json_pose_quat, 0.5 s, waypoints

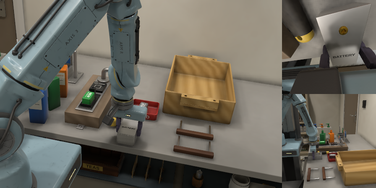R 260 354 26, -1 0 -100, 100 1 -1, 56. Camera 439 -476 632, -13 86 -49, 98 19 9
{"arm": {"position": [0.260, 0.354, 0.026], "rotation": [0.003, -0.704, -0.710, 0.004], "gripper": 0.056}}

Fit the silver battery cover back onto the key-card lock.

{"arm": {"position": [0.260, 0.354, 0.056], "rotation": [0.003, -0.703, -0.711, 0.006], "gripper": 0.046}}
